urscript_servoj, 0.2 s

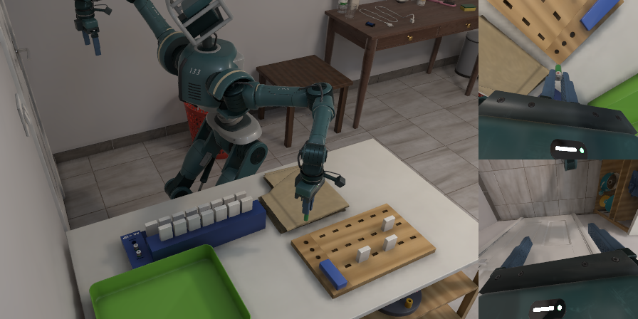R joints -15 136 41 95 -44 101 -148, 381 -293 417, 0 0 -100, 0 100 0, 110. L joints 71 128 -79 87 -78 86 72, 98 696 177, 0 1 -100, 92 39 0, 13. Torso joints 343. Base. Camera 843 1407 1141, -45 -65 -61, -83 56 0
servoj([-0.2686, 2.3660, 0.7126, 1.6534, -0.7709, 1.7543, -2.5801]) # right
rq_move(0) # right
servoj([1.2390, 2.2380, -1.3818, 1.5131, -1.3680, 1.5054, 1.2552]) # left
rq_move(226) # left
set_torso([0.343])
set_base([0.000, 0.000, 0.0000])

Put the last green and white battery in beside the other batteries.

servoj([-0.2692, 2.3655, 0.7122, 1.6547, -0.7712, 1.7530, -2.5794]) # right
servoj([1.2049, 2.1977, -1.2748, 1.5864, -1.3615, 1.5629, 1.3846]) # left
rq_move(255) # left
set_base([0.000, 0.000, -0.0001])
